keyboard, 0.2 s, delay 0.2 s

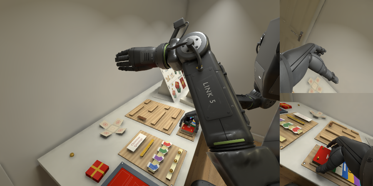R 271 462 562, -20 93 -30, -84 0 54, 48, tips 12 -3 104, 13 80 105, 5 37 60, -8 34 53, -18 33 48. L -20 73 442, -29 27 92, 96 1 30, 81, tips 13 10 103, 18 -89 104, 3 -89 105, -11 -90 102, -24 -88 86. Base. Camera 1296, 1 42 91, 100 -2 0

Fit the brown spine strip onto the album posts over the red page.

R> a3 r18 w1 x1 little 0 0 1
